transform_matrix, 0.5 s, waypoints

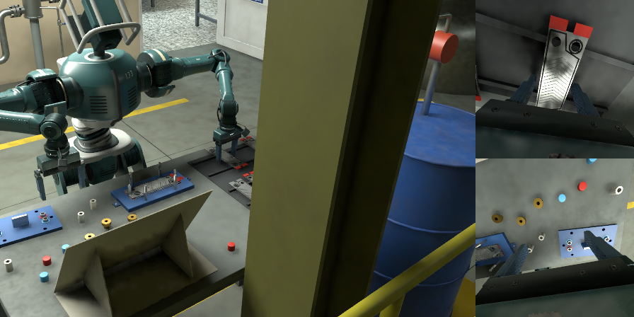R 359 -302 170, 1 0 -100, 0 -100 0, 110. L 267 400 20, -1 1 -100, 5 -100 -1, 70. Base. Camera 1640 -743 1041, -65 57 -50, 63 77 6
right matrix: 1.000 0.000 0.006 0.359 0.000 -1.000 0.003 -0.302 0.006 -0.003 -1.000 0.170; gripper: 0.110
left matrix: 0.998 0.055 -0.011 0.267 0.055 -0.998 0.006 0.400 -0.011 -0.007 -1.000 0.020; gripper: 0.070
base: 0.000 0.000 0.000

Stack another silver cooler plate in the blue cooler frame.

right matrix: 1.000 0.000 0.006 0.359 0.000 -1.000 0.003 -0.302 0.006 -0.003 -1.000 0.169
left matrix: 0.998 0.056 -0.011 0.267 0.056 -0.998 0.006 0.400 -0.010 -0.007 -1.000 0.020; gripper: 0.054
